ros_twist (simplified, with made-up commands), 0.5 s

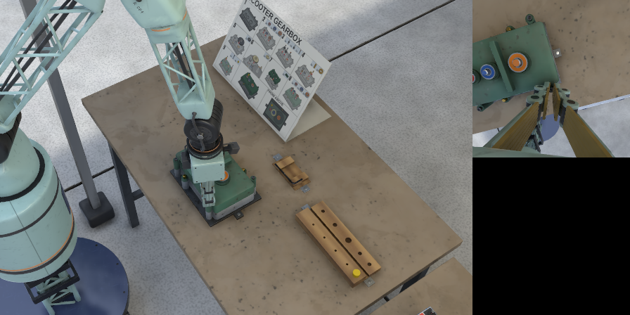R 463 -312 110, 0 2 -100, -41 -91 -2, 7. Camera 6 -1146 1547, 33 50 -80, 84 -55 0

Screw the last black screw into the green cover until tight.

twist: {linear: {x: 0.000, y: 0.000, z: 0.000}, angular: {x: 0.00, y: 0.00, z: -0.01}}
gripper: {position: 0.022}
